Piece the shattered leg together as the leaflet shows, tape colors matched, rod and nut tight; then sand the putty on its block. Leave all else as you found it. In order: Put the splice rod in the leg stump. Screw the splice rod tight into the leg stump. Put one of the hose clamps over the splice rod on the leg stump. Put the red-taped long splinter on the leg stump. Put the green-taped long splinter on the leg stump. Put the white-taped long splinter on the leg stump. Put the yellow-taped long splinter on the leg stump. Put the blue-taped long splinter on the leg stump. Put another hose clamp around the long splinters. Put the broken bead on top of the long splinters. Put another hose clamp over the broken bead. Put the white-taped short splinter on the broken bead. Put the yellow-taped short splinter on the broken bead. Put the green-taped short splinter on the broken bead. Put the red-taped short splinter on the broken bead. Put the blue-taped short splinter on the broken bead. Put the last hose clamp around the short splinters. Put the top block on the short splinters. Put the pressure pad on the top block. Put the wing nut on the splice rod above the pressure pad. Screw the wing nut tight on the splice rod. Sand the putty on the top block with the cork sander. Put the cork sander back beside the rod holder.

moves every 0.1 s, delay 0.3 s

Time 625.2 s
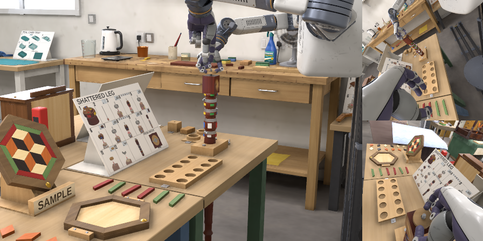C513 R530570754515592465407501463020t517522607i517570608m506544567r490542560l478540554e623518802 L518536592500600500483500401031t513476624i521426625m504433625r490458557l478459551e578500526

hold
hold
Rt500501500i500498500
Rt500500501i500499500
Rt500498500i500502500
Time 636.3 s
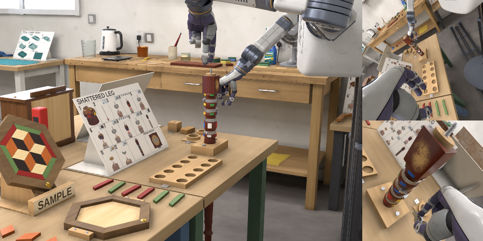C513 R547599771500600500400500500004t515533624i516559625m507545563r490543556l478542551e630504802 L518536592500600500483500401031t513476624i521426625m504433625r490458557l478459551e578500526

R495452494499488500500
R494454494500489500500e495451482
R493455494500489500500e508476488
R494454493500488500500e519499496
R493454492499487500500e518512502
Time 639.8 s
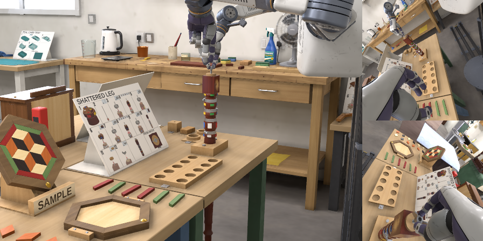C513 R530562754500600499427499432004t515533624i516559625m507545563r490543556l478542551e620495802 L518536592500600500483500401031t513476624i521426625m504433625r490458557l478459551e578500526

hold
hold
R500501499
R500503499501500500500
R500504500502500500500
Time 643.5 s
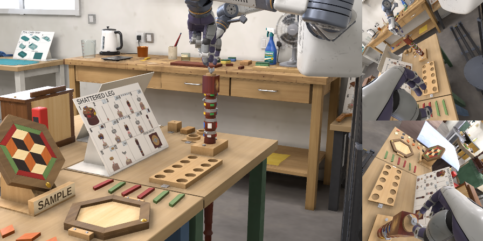C513 R530558754500600502427501432015t515526624i515568625m507543574r490540566l478539560e620493801 L518536592500600500483500401031t513476624i521426625m504433625r490458557l478459551e578500526

Ri500501500
Rt515505500i500508501m499500505r500500501
Rt540524492i500534497m498511532r500498514l500500504
Rt549544477i503558485m496554551r497523546l497508530
Rt534557461i509560474m497598528r493575547l487543544
Rt501557456i509536479m500596492r493604511l480575524
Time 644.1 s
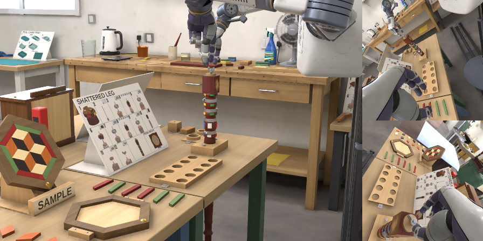C513 R530558754500600502427501432015t519527624i515570625m506543575r490540566l478539560e620493801 L518536592500600500483500401031t513476624i521426625m504433625r490458557l478459551e578500526

Rt489536472i508514489l485572494
Rt491515488i504505495m502511492r500525487l494536486
Rt500498502i499493507m500494505r500501499l499512490
Rt497486510i492464524m499455521r501474515l500496503
Rt488472514i491430527m500412502r504432511l507461514
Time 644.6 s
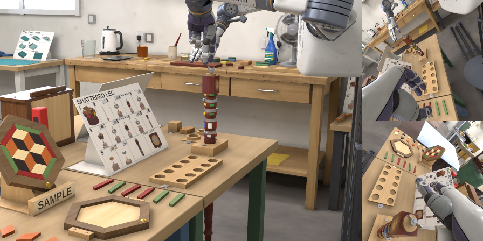C513 R530558754500600502427501432030t562599577i524639602m504649607r483637605l460608598e620493801 L518536592500600500483500401031t513476624i521426625m504433625r490458557l478459551e578500526

Rt476461507i495422514m502409465r506409476l515427497
Rt468459496i499449501m503445453r505433450l516432467
Rt477472492i500479497r503473457l504462461
Rt486483494i500496499l505492476
Rt494494497i500498500m500499494r501499494l504500493
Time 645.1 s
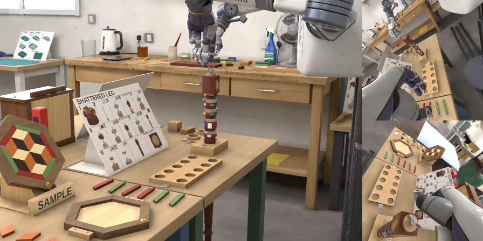C513 R530558754500600502427501432000t546576589i516575629m504560610r487567613l473575603e620493801 L518536592500600500483500401031t513476624i521426625m504433625r490458557l478459551e578500526

R500500501500500501500t498498498m500500495r500500496l502501496
R502500503497500502500t498498498l501501496
R504501503493499504500i500499500
R505501503490499506500t498499499i500499500e520580502
R506502505489500506500
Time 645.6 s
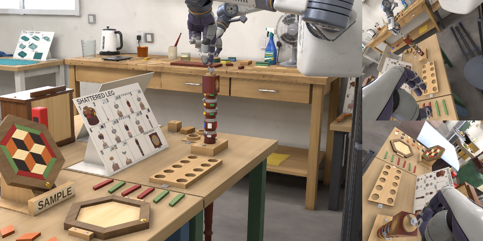C513 R530558754499600502427501432000t523546582i517549625m506544575r490540567l478538562e620493801 L518536592500600500483500401031t513476624i521426625m504433625r490458557l478459551e578500526

R508503509488501506500
R507502507487500507500
R506503505489500506500
R505504504491500505500
R503507503494500503500
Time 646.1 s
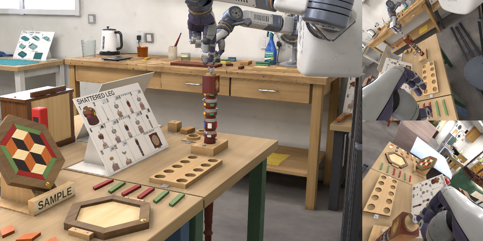C513 R532558756490598484428482433000t521544580i517548624m506544574r490540566l478539560e630529800 L518536592500600500483500401031t513476624i521426625m504433625r490458557l478459551e578500526

R502510501
R501511500
R500509500
R500506498
R501502495
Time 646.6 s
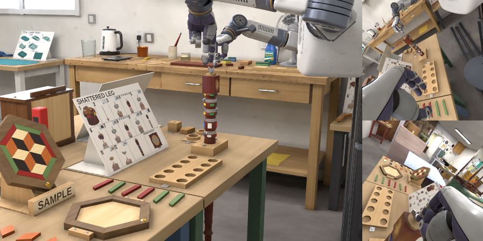C513 R534561757482594471430467437000t521544580i517548624m506544574r490540566l478539560e636544794 L518536592500600500483500401031t513476624i521426625m504433625r490458557l478459551e578500526

R502501492
R501500491
R498500490
R496500491
R494500492
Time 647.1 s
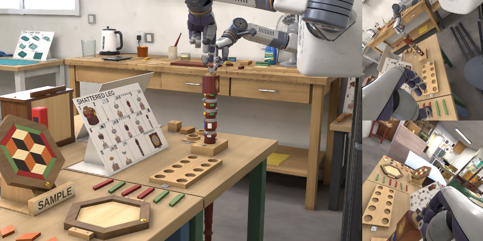C513 R534564755482594471430467437000t521544580i517548624m506544574r490540566l478539560e637546793 L518536592500600500483500401031t513476624i521426625m504433625r490458557l478459551e578500526

R492500493i500501500
R489500495
R487500498i499503501
R486500501
R487500505
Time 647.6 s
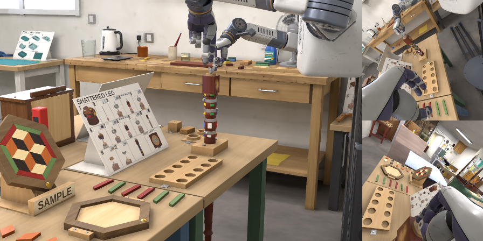C513 R532564751482594471430467437000t521544580i518544623m506544574r490540566l478539560e634544794 L518536592500600500483500401031t513476624i521426625m504433625r490458557l478459551e578500526

R490500510i499505502
R493500513
R497500514i499506502
R501501514
R505501513
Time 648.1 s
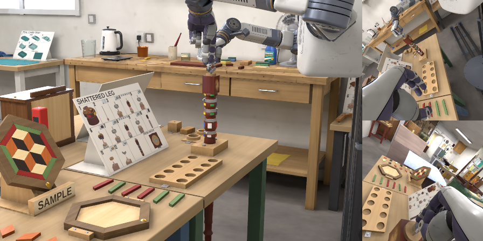C513 R527564752483594471430467437000t521544580i518546624m506544574r490540566l478539560e629542796 L518536591500600500483500401031t513476624i521426625m504433625r490458557l478459551e578500526

R509501511
R511500508
R513500503
R513500499
R513500495i501496499
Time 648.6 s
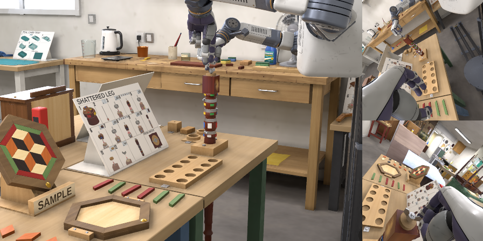C513 R528564758482594471430467437000t521544580i516554626m506544574r490540566l478539560e631543795 L518536592500600500483500401031t513476624i521426625m504433625r490458557l478459551e578500526

R512500491i501494498e510502497
R510501485i501493498
R507501481i501492498
R501499483i501496499
R495500486
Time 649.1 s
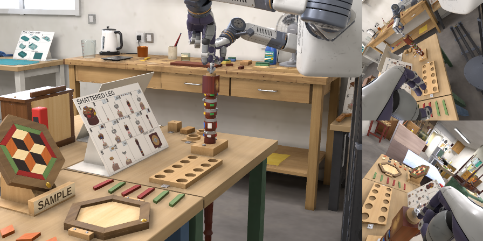C513 R533564758482594471429467437000t521544580i517550625m506544574r490540566l478539560e637545793 L517536592500600500483500401031t513476624i521426625m504433625r490458557l478459551e578500526

R490500490i500499500
R488500494i500501500
R487500497i499503501
R486500501i499504502
R486500505i499506502
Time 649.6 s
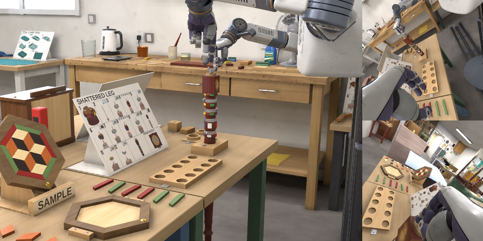C513 R533564751482594471430467437000t521544580i518542623m506544574r490540566l478539560e635544794 L518536592500600500483500401031t513476624i521426625m504433625r490458557l478459551e578500526

R489500509i499506502
R492501513i499505502e496496502
R496501514i498508503
R500500515i499505502
R504500514i499503501
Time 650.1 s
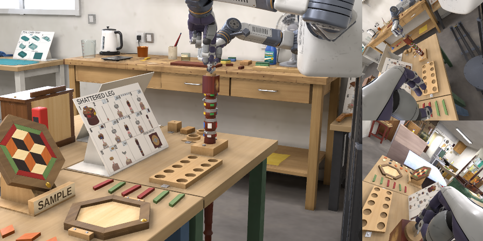C513 R527564752483594471430467437000t521543580i518545623m506544574r490540566l478539560e629541796 L518536592500600500483500401031t513476624i521426625m504433625r490458557l478459551e578500526

R508501512
R511501507i500499500
R513500504
R513500500
R513500496
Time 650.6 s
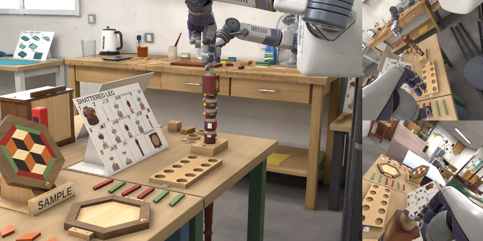C513 R527564758482594471430467437000t521544580i516554626m506544574r490540566l478539560e631542796 L518536592500600500483500401031t513476624i521426625m504433625r490458557l478459551e578500526

R511500491i501495499
R510500486i501493498
R508501481i501494498
R502499483i501495498e500496502
R496500485
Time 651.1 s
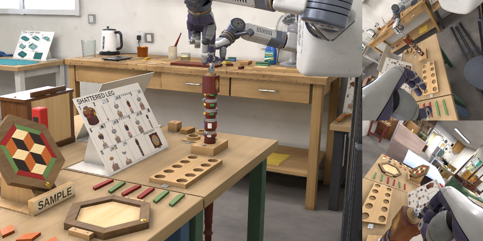C513 R532564759481594472429467438000t521544580i516554626m506544574r490540566l478539560e636545794 L517536592500600500483500401031t513476624i521426625m504433625r490458557l478459551e578500526

R491500489i500502501
R488500493i499504501
R487500496
R487500500
R487500504i499506502
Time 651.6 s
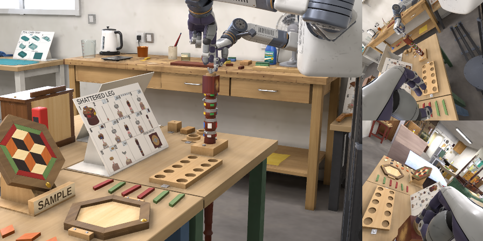C513 R533564752482594471430467437000t521543581i518543623m506544574r490540566l478539560e635543795 L518536592500600500483500401031t513476624i521426625m504433625r490458557l478459551e578500526

R488500508i499506502
R491501512i499506502
R495501514i499504501
R499501515i499504501
R503500514i499504501e505499500
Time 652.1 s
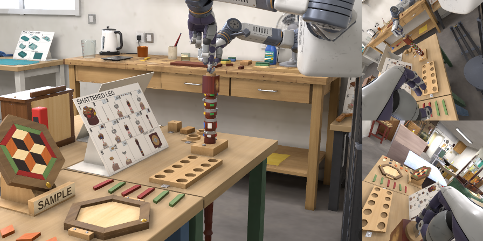C513 R527564752483594471430467437000t521543581i518545624m506544574r490540566l478539560e629540797 L518536591500600500483500401031t513476624i521426625m504433625r490458557l478459551e578500526

R508500512e508500499
R511500509i499503501e511503497
R513501505e512505496
R514501501i500499500
R513500497i500498499
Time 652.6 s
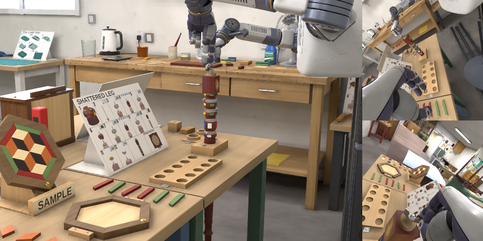C513 R527564758482594471430467437000t521544580i517550625m506544574r490540566l478539560e631540797 L518536592500600500483500401031t513476624i521426625m504433625r490458557l478459551e578500526

R512500492i501494498
R511500487i501493498
R509501483i501493498
R503499483i499500500
R497499485i500499500
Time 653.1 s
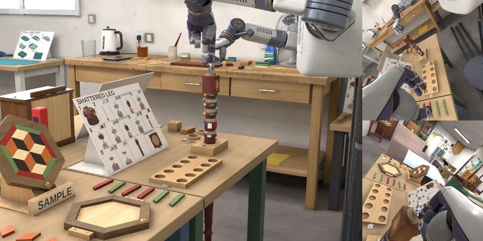C513 R532564759481594471429467438000t521544580i516553626m506544574r490540566l478539560e636543794 L517536592500600500483500401031t513476624i521426625m504433625r490458557l478459551e578500526

R491500489i500501500
R491501493
R495501496i500501501
hold
Ri499503502
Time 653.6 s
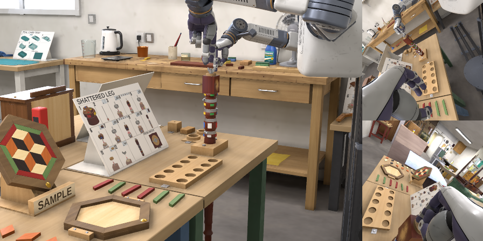C513 R533564752482594471430467437000t521544580i518544623m506544574r490540566l478539560e636543795 L518536592500600500483500401031t513476624i521426625m504433625r490458557l478459551e578500526

Ri499504502
R498500500i499506502
R494499499i499506502
R489500499i498508503e490490505
R486500502i498508503e489489506
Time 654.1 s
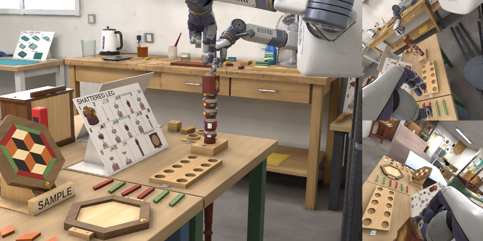C513 R532565751482594471430467437000t521544580i518543623m506544574r490540566l478539560e634542795 L518536592500600500483500401031t513476624i521426625m504433625r490458557l478459551e578500526

R487500506i498507502
R490500509i499505501
R493500512i499503501
R497500513i499506501
R501501513
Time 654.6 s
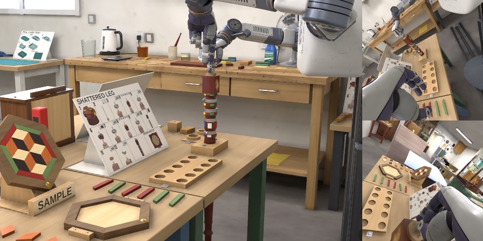C513 R527565752482594471430467437000t521544580i517549625m506544574r490540566l478539560e630539797 L518536592500600500483500401031t513476624i521426625m504433625r490458557l478459551e578500526

R505501512i500499500
R508501511i500498499
R511500507i500497499
R513500504i501493498
R514500499i501492498e512504496
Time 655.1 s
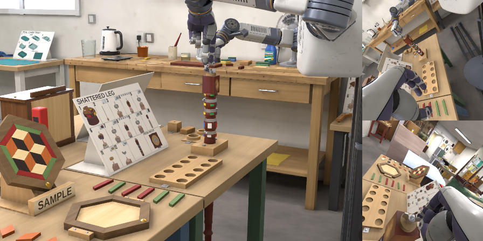C513 R527564757482594471430467437000t521544580i516554626m506544574r490540566l478539560e630539797 L518536592500600500483500401031t513476624i521426625m504433625r490458557l478459551e578500526

R514500495i501491497e512503496
R511500491i501492497
R510500487i501492497
R505499488i500501500
R501500489i500502501
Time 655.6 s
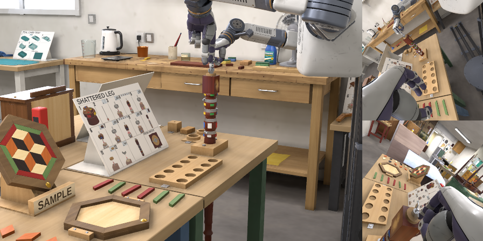C513 R532565759482594471429467437000t521544580i516553626m506544574r490540566l478539560e636542795 L518536592500600500483500401031t513476624i521426625m504433625r490458557l478459551e578500526

R499500490
R498500492
Ri500500499
Ri500499499
hold
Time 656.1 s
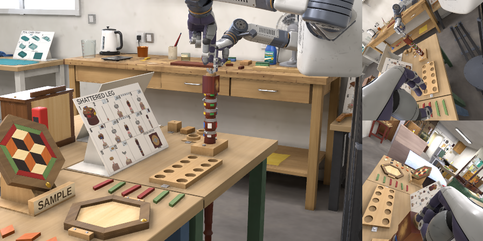C513 R534565754482594471429467437000t521544580i518546624m506544574r490540566l478539560e637543794 L518536592500600500483500401031t513476624i521426625m504433625r490458557l478459551e578500526

Ri499502501
Ri500497499
R499500499i500499500
R498500497i500497499
R497500496i499503502
R496500496i499505502
R496500497
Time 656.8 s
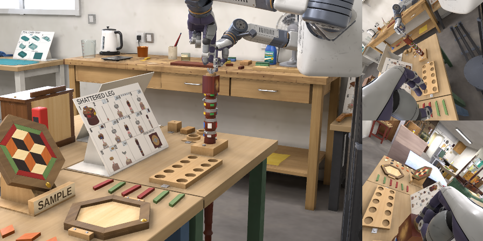C513 R534565753482594471430467437000t521544580i518543622m506544574r490540566l478539560e637542794 L518536592500600500483500401031t513476624i521426625m504433625r490458557l478459551e578500526

R497500498
Ri499503501
Ri499504502
Ri499505502
Ri499506502
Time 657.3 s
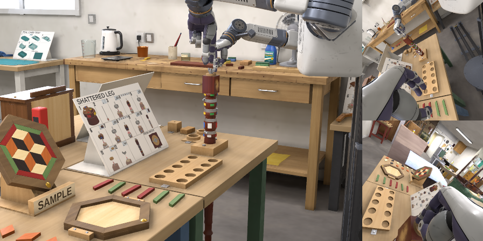C513 R533565751483594471430467437000t521543581i518543623m506544574r490540566l478539560e635541795 L518536592500600500483500401031t513476624i521426625m504433625r490458557l478459551e578500526

R498500499i498508503
R497500498i499509503
R497500498
Ri498509503
hold
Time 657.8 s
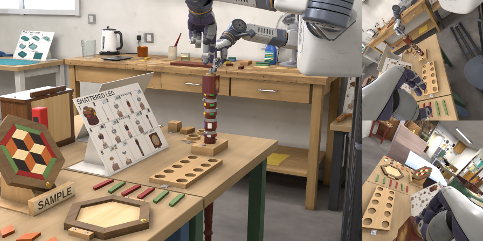C513 R533565751482594471430467437000t521543580i518543623m506544574r490540566l478539560e635541795 L518536592500600500483500401031t513476624i521426625m504433625r490458557l478459551e578500526

R498500499i498510503
Ri498512503
Ri498512504
Ri498511503
R500499499i498512503
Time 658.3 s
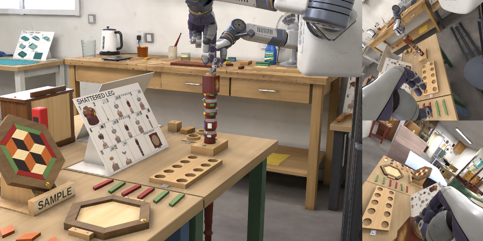C513 R532565751482594471430467437000t521544580i518544623m506544574r490540566l478539560e635541796 L518536592500600500483500401031t513476624i521426625m504433625r490458557l478459551e578500526

R503499500501500500500i498510503
R505494500502500499500i498510503
R503485500503500498500i499507502
R505479501504500498500i499505501
R512479504505499497500
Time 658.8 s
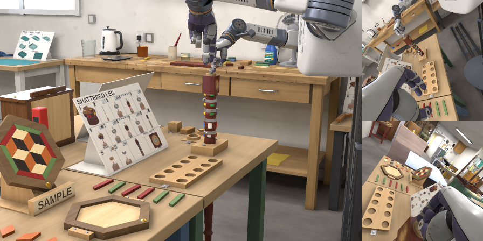C513 R533564751482594471430468437000t521544580i517549625m506544574r490540566l478539560e635541795 L518536592500600500483500401031t513476624i521426625m504433625r490458557l478459551e578500526

R524484508506499496500i500497499
R537490513507500496500i501492498
R545495516507500495500i501491498
R548497517507500495500i501496499e528520482
R546497517508500495500i500498499e526515483
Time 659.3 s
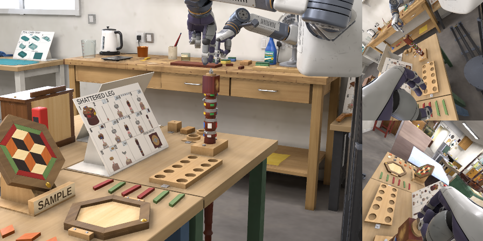C513 R539556753487597479429476434000t521544580i516556627m506544574r490540566l478539560e637538796 L518536592500600500483500401031t513476624i521426625m504433625r490458557l478459551e578500526

R543497515507499495500e522512484
R538497513506499495500
R533498512505499496500i500502501
R528498510505500496500i500502501
R523498508504500497500
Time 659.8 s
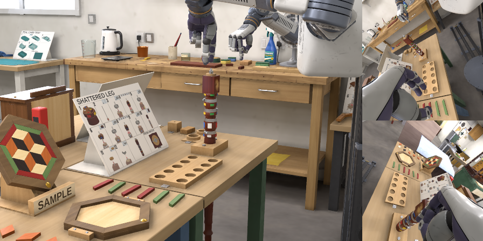C513 R562554762494599491427489432000t521544580i518546624m506544574r490540566l478539559e650549787 L518536592500600500483500401031t513476624i521426625m504433625r490458557l478459551e578500526

R517499506503500498500
R512499504502499498500
R508499503
hold
hold
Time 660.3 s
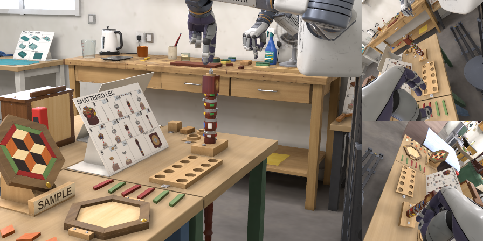C513 R576553767498600499427498432000t521544580i518547624m506544574r490540566l478539559e657553781 L518536592500600500483500401031t513476624i521426625m504433625r490458557l478459551e578500526

hold
B499498500
B497491500
B493480500
B488469500
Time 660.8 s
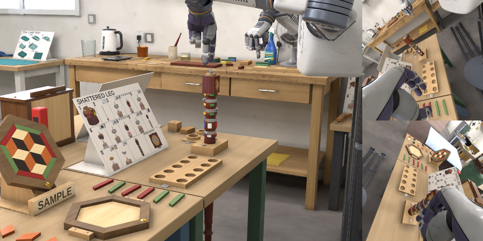C513 R578552768500600500428500431000t521544580i518547624m506544574r490540566l478539560e657553780 L518536592500600500483500401031t513476624i521426625m504433625r490458557l478459551e578500526

B485459500
B482451500
B480445500
B479442500
B478441500
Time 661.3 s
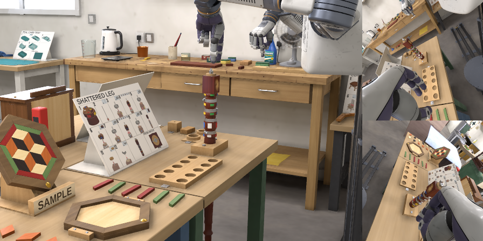C513 R586552782500600500428500431000t521544580i518547624m506544574r490540566l478539560e664553792 L525537606500600500483500401031t513476624i521426625m504433625r490458557l478459551e584500538

B479441500
B480443500
B481448500
B483454500
B486462500
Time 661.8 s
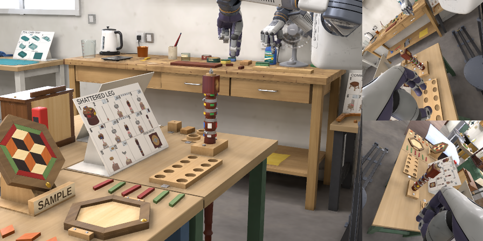C513 R602552813500600500428500431000t521544580i518547624m506544574r490540566l478539560e680553823 L542536637500600500483500401031t513476624i521426625m504433625r490458557l478459551e600500568

B490472500
B494483500
B497493500
hold
hold
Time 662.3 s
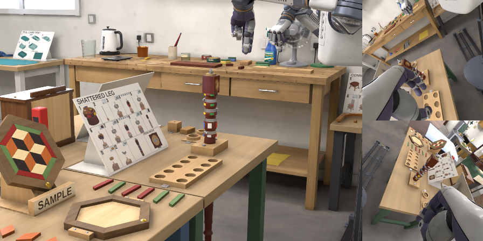C513 R613553834500600499428499431000t521544580i518547624m506544574r490540566l478539560e691553845 L553536658500600499483499401031t513476624i521426625m504433625r490458557l478459551e612500590

hold
hold
hold
Rt500501502i499504501m500500501
Rt499498518i499518504m499501511
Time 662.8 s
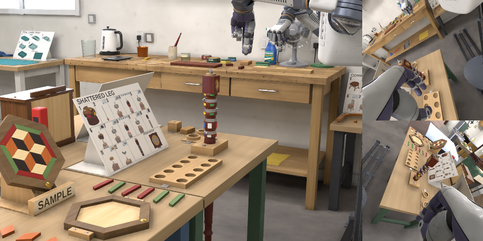C513 R613552833500600500428500431000t521544580i518547624m506544574r490540566l478539560e692553846 L553536657500600500483500401031t513476624i521426625m504433625r490458557l478459551e613500592

Rt497481538i501537504m498514534
Rt495458540i503547501m499537546
Rt495449523i506538497m501557536l501500500
Rt498464506i505523496m502541517
Rt499483498i504514496m502526501
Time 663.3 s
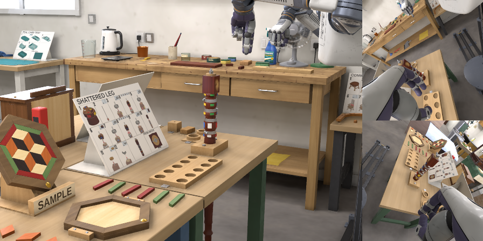C513 R613552833500600500428500431027t518526618i518580629m504557610r490540566l478539560e692553846 L553536658500600500483500401031t513476624i521426625m504433625r490458557l478459551e613500592

Rt500493498m500511498
Rm500507499
hold
R496503500t500507501i500497500m500494500 L500502500500498500500
R488509499500499501500i500497500m500495500 L500505501500493500500
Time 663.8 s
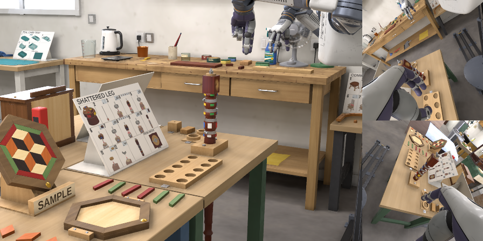C513 R613552834500600500428500431096t515489623i523602626m506605625r490540566l479539560e692553846 L553536658500600500483500401031t513476624i521426625m504433625r490458557l478459551e613500592

R477517498501498501500i500499499m500495500 L500511501500487500500
R467525497502498501500m500496500 L501516500500480500500
R459530497502498502500m500497500 L500519500500476500500
R456532496502498503500t500501500i501507498m500499500 L500520501500475500500
R454534496502497503500t500506501i500506498m500498500r500500499l500500499 L500519502500477500500
